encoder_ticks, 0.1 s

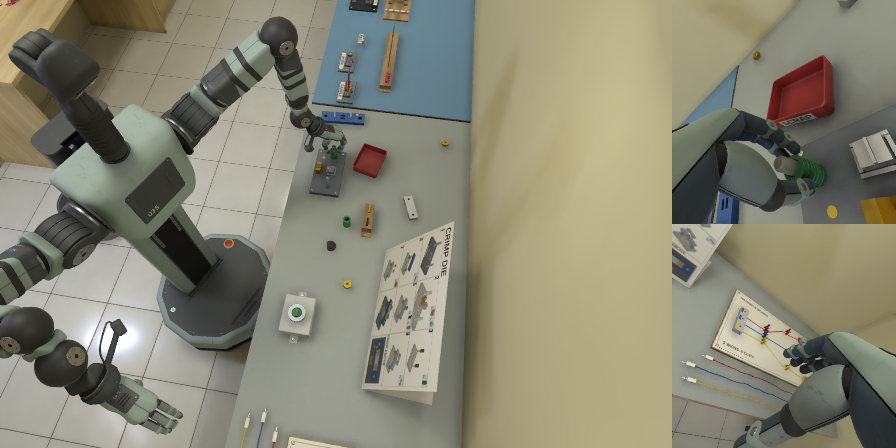R joints 163 57 43 105 71 -14 -47, 479 -342 387, 0 0 -100, 100 0 0, 81, tips 13 -10 103, 18 89 104, 3 90 105, -11 90 102. L joints 144 47 -47 124 -14 36 -18, 298 523 59, 2 -2 -100, -67 -74 0, 26, tips 13 -18 105, 21 -55 106, 6 -57 105, -8 -36 47. Torso joints 755. Base. Camera 800 -204 1241, -26 37 -89, 83 55 -1
3907,2696,2541,3243,2852,1885,1509,81,13,-10,103,18,89,104,3,90,105,-11,90,102,3688,2581,1513,3457,1889,2453,1844,26,13,-18,105,21,-55,106,6,-57,105,-8,-36,47,755,0,0,2048

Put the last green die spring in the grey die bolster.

3907,2696,2541,3243,2852,1885,1509,81,13,-10,103,18,89,104,3,90,105,-11,90,102,3719,2541,1485,3481,1882,2438,1848,45,13,-8,105,20,-69,105,6,-68,105,-8,-34,54,755,0,0,2048
